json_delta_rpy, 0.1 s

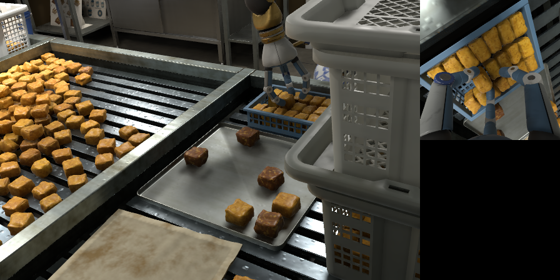R 414 -43 72, 0 31 -95, 87 47 15, 44, tips 0 -30 146, 24 14 146, -27 17 146. Base. Camera 1372 419 590, -68 -52 -51, -56 82 -10

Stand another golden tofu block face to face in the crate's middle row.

{"arm": {"position": {"x": -0.5, "y": -0.3, "z": -0.9}, "grip": 0.20}}
